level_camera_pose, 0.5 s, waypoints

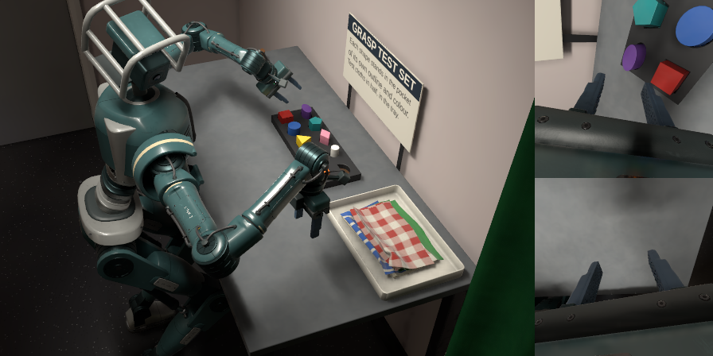R 99 1083 1073, -2 100 2, 49 2 -87, 65. L 82 1125 1718, 60 74 32, -68 67 -29, 52. Base. Camera 1247, 0 66 75, 100 0 0
R525771518498600502549502413065 L520781679560574532432567471052 B500500500

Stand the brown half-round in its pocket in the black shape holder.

L513782707548583530461551423052
